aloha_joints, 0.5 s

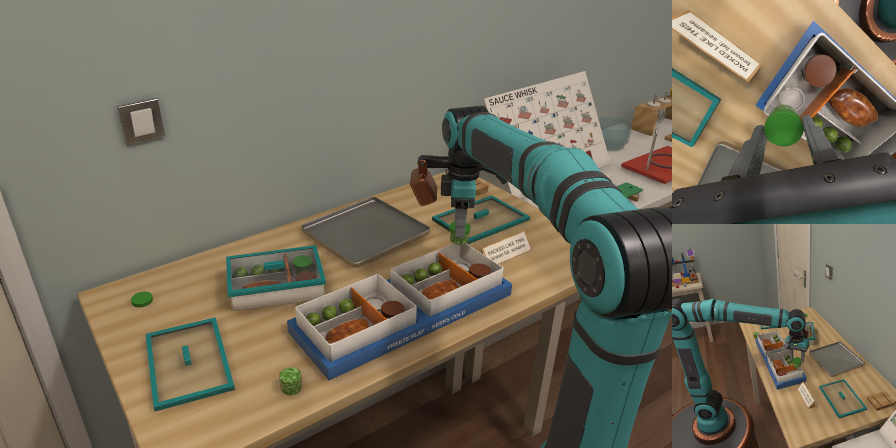R joints 22 -7 106 0 80 -71, 546 -193 127, 0 0 -100, -76 65 0, 45. Base. Camera -297 609 812, 74 -43 -51, -52 -85 -4
[0.380, -0.124, 1.857, 0.003, 1.404, -1.240, 0.41, 0.000, 0.000, 0.000]

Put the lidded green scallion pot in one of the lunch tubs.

[0.377, -0.149, 1.902, 0.002, 1.390, -1.209, 0.39, 0.000, 0.000, 0.000]
